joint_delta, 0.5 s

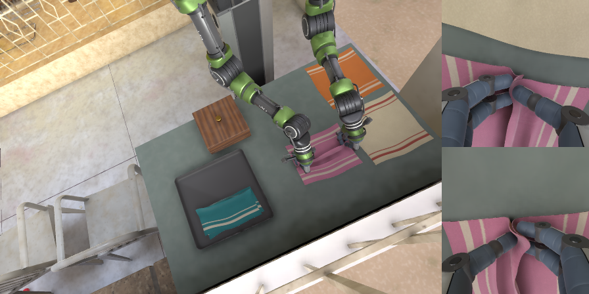R joints -21 7 80 -20 -51 -147, 546 -71 14, 0 0 -100, -100 6 0, 0, tips 0 -6 140, 12 10 143, -12 10 143. L joints -13 5 83 -15 -50 -156, 549 134 14, 0 0 -100, 100 9 0, 0, tips 0 5 139, 12 -11 143, -12 -9 143. Torso joints 720. Base. Camera 816 -319 1081, -43 -2 -90, 39 90 -20

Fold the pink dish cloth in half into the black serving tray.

R500502491497506503507t500494504i500501502m500503503 L500502492499506501506t500507505i500499503m500499502
